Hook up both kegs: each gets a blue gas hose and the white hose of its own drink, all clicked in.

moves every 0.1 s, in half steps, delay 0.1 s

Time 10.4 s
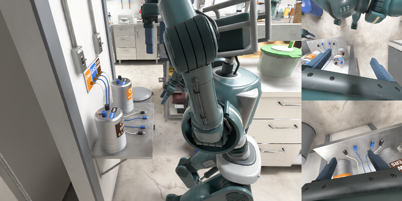C531 R513661512452587492501492400083e609593537 L503540400500600500464500407110e517521335

R420522485503502467468e365592500
R426526487505500466500e363572488
R435530488505500466500
R444534488504500464500
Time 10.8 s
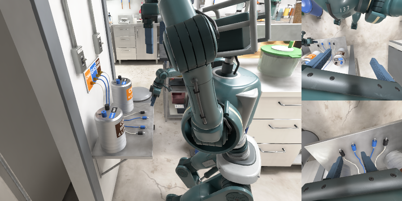C531 R496666510474596495499494400047e582613537 L503540400500600500464500407110e517521335

R452536491504500464500
R463540494503500467500
R473542496504500469500
R485542497504500469500
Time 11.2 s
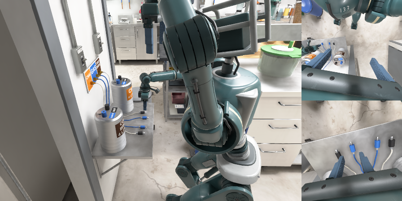C531 R485674508500600497498497400042e558620530 L503540400500600500464500407110e517521335

R492536497502500474500
R497526499502500483500
R500514500503500492500
R500506500501500497500
